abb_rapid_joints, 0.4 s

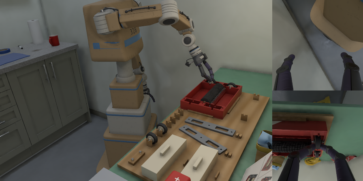R joints 98 -5 -124 77 -67 -17 108, 519 -138 901, 50 -22 -84, 41 91 0, 8, tips 0 -12 146, 0 13 146. L joints -17 12 -16 39 -4 -14 61, 47 333 463, 9 0 -100, -76 -65 -6, 126, tips 0 75 146, 0 -74 147. Torso joints 528. Base. Camera 438 -1322 1409, -25 87 -43, 97 23 -9
T_ROB_R: MoveAbsJ [98.2,-4.5,-123.8,77.0,-67.5,-17.1,108.2], vmax, fine, tool0;
T_ROB_R: g_MoveTo 8.2;
T_ROB_R: Set_thumb [0.0,-12.0,145.7];
T_ROB_R: Set_index [0.0,12.8,146.4];
T_ROB_L: MoveAbsJ [-17.0,11.8,-16.0,39.5,-4.4,-14.1,60.7], vmax, fine, tool0;
T_ROB_L: g_MoveTo 126.1;
T_ROB_L: Set_thumb [0.0,74.5,146.0];
T_ROB_L: Set_index [0.0,-74.0,146.6];
Set_torso [527.9];
Set_base [0.0,0.0,0.0];

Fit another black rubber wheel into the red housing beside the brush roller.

T_ROB_R: MoveAbsJ [97.6,-4.5,-124.0,76.9,-67.1,-17.6,108.2], vmax, fine, tool0;
T_ROB_R: g_MoveTo 0.0;
T_ROB_R: Set_thumb [0.0,3.9,137.8];
T_ROB_R: Set_index [0.0,-11.3,134.4];
T_ROB_L: Set_thumb [0.0,74.6,146.0];
T_ROB_L: Set_index [0.0,-74.1,146.5];
Set_base [0.0,0.2,0.0];
